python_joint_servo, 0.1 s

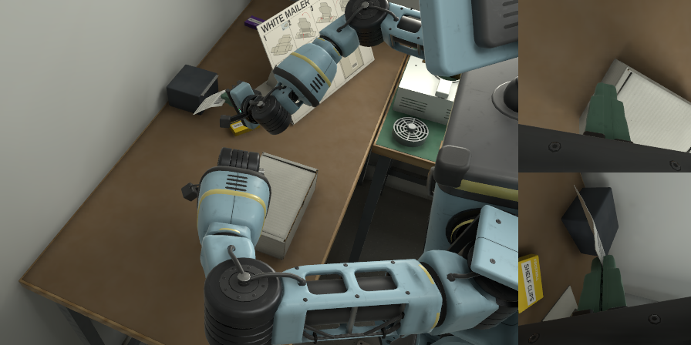R joints 99 20 -120 85 25 -83 18, 637 -207 149, 80 -46 -39, 44 -1 90, 0. L joints 107 37 -108 107 -96 66 -90, 463 140 148, 17 -10 -98, 30 -94 15, 0. Torso joints 510. Base. Camera 170 673 1015, 25 -60 -76, -92 -40 1
right.servo_j([1.727, 0.342, -2.102, 1.490, 0.438, -1.443, 0.314])
right.gripper.move(0.000)
left.servo_j([1.864, 0.643, -1.893, 1.872, -1.679, 1.150, -1.564])
left.gripper.move(0.000)
torso.move(0.510)
base.move(0.000, 0.000, 0.000)

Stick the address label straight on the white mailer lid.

right.servo_j([1.704, 0.249, -2.083, 1.523, 0.439, -1.577, 0.366])
left.servo_j([1.861, 0.643, -1.894, 1.871, -1.679, 1.149, -1.565])
